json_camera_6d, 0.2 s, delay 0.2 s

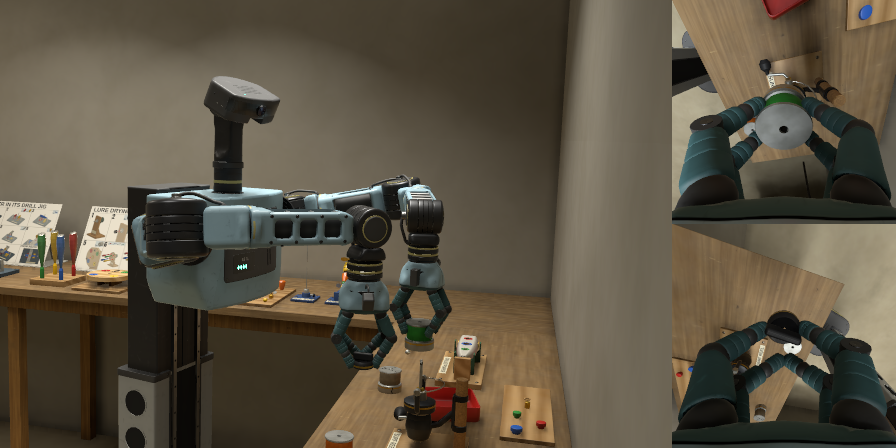R 44 223 1266, -3 99 12, -100 -2 -6, 25, tips 18 -21 130, 19 20 131, -19 6 126, -19 -6 126. L 166 203 1493, -3 99 13, 89 8 -44, 34, tips 19 25 130, 19 -25 130, -19 -25 131, -19 25 131. Base. Camera 614, 3 -99 -12
{"right": {"position": [0.044, 0.223, 1.266], "rotation": [0.053, 0.122, -0.991, -0.998, -0.020, -0.056], "gripper": 0.025, "thumb": [0.018, -0.021, 0.130], "index": [0.019, 0.020, 0.131], "middle": [-0.019, 0.006, 0.126], "ring": [-0.019, -0.006, 0.126]}, "left": {"position": [0.166, 0.203, 1.493], "rotation": [0.446, -0.108, 0.889, 0.895, 0.083, -0.439], "gripper": 0.034, "thumb": [0.019, 0.025, 0.130], "index": [0.019, -0.025, 0.130], "middle": [-0.019, -0.025, 0.131], "ring": [-0.019, 0.025, 0.131]}, "base": [0.000, 0.000, 0.000]}

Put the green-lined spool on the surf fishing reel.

{"right": {"position": [0.044, 0.223, 1.266], "rotation": [0.053, 0.122, -0.991, -0.998, -0.021, -0.056], "gripper": 0.010, "thumb": [0.018, -0.006, 0.125], "index": [0.018, -0.006, 0.119], "middle": [-0.019, -0.002, 0.123], "ring": [-0.019, 0.002, 0.123]}, "left": {"position": [0.166, 0.209, 1.457], "rotation": [0.453, -0.099, 0.886, 0.891, 0.078, -0.447], "gripper": 0.019, "thumb": [0.019, 0.010, 0.125], "index": [0.019, -0.003, 0.122], "middle": [-0.019, -0.002, 0.122], "ring": [-0.019, 0.003, 0.123]}, "base": [0.000, 0.000, 0.000]}
